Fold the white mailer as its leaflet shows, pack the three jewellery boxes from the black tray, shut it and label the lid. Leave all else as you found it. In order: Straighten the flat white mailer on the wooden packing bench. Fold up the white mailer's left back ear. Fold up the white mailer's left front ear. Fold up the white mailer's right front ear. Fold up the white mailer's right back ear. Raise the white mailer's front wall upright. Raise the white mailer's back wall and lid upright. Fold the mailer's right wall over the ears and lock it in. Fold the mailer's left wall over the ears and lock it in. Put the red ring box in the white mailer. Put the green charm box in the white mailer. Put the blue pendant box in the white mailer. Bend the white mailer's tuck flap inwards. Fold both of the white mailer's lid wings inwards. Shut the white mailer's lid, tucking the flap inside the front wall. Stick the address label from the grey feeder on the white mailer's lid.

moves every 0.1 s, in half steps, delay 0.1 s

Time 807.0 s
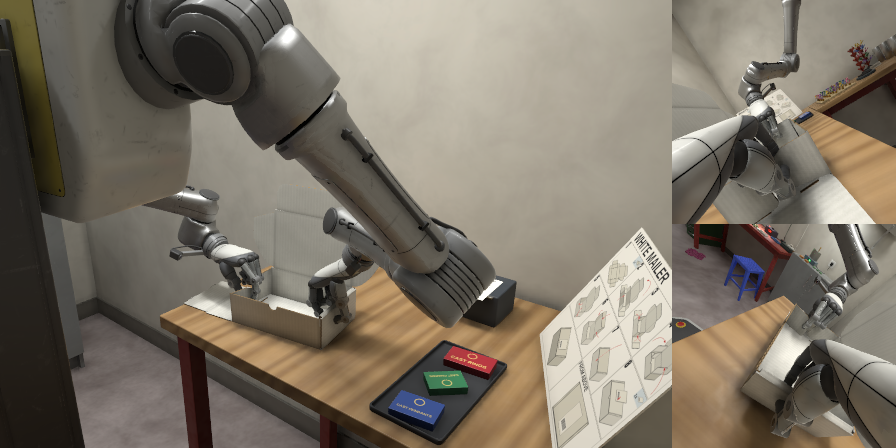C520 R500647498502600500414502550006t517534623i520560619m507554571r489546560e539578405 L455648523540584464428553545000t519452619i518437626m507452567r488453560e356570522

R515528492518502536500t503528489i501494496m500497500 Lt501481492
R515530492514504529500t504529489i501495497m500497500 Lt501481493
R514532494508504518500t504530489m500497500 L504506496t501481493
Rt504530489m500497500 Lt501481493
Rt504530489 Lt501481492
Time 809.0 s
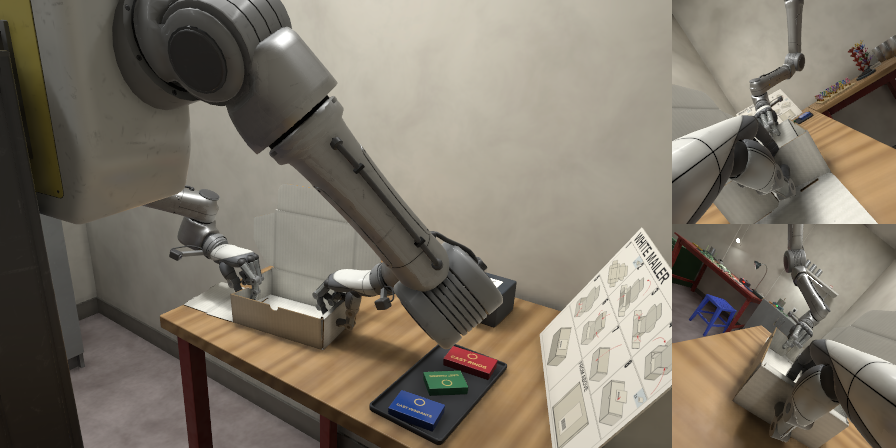C520 R501646498472594519419467548017t516531623i519568622m506561578r489546560e539579397 L455648522540584464428553545000t520452619i518437626m507452567r488453559e356571522

R499492499485500483500i500499500 L500504497500498500500t501481492
R496486499485500481500i500499500m500498500r500499502 Lt501481492
R494490497485500478500 Lt501481492
R494498497484500476500i500498500 Lt501481492
R493502499485500475500 Lt501481492
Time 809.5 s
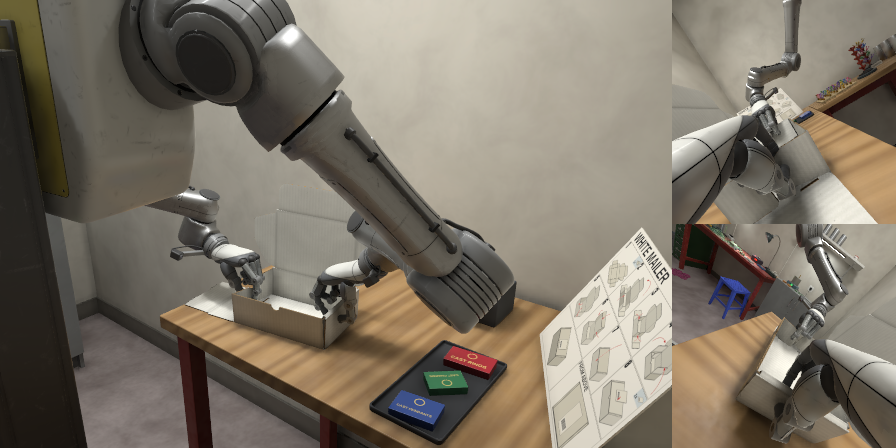C520 R502645498493600504415492552017t516530623i519568622m506559579r489545562e542576402 L455648523540585464428553544000t520452619i518437626m507452567r488453560e355570522

R494502500484500474500 Lt501481492
R494502500484500474500 Lt501481492
R494504500486500474500 Lt501481492
R494504500486500474500t500501499 Lt501482492
R497506500485500475500 Lt501482492
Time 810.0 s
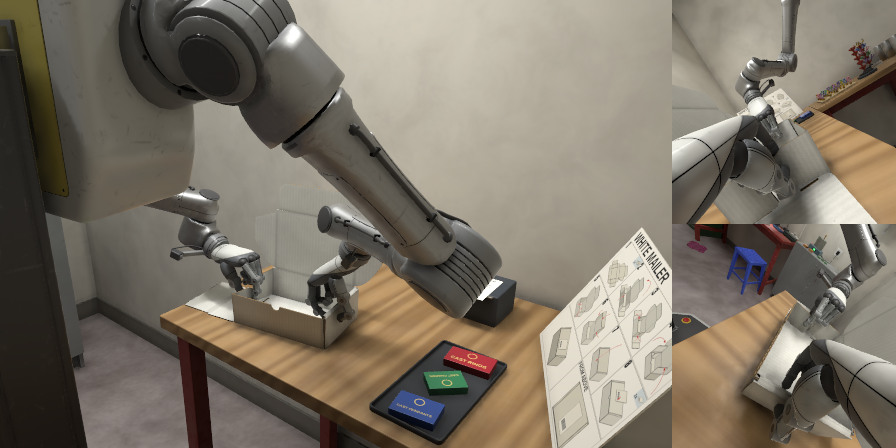C520 R501646498516598491416518551018t516529623i519568622m506559579r489545562e541576409 L455648523540585464428553544000t520452619i518437626m507452567r488453560e355570522

R499508499487500476500 Lt501482492
R499508499487500476500t500502499i499499499 Lt501481492
R499508499487500476500 Lt501482493
R497508500487500479500i499501501m501490502r500498510 Lt501482493
R499504499491500486500t500505499i500499501m501489501r500498509 Lt501482493
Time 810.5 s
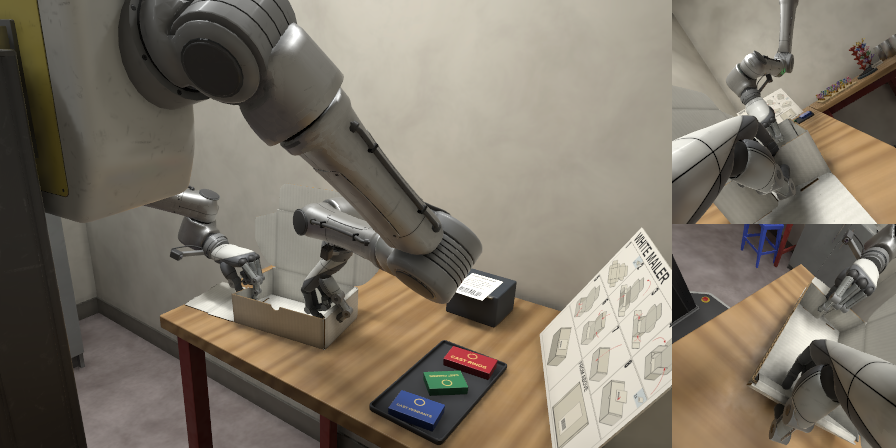C520 R502647497537590478423543547017t516529622i519567622m506558579r489545562e537576419 L455648523540585464428553544000t520452619i518437626m507452567r488453560e355570522

Rt501508498i501495499m500493498r500500503 Lt501482492
Rt500510498i501492497m500499496r500500497 Lt501482492
Rt500507499i501494498m500500497r500500497 Lt501482492
Rt500506499i500498500m500500497r500500497 Lt501481492
R499500499t500511497i501494498m500500497r500500497 Lt501481493
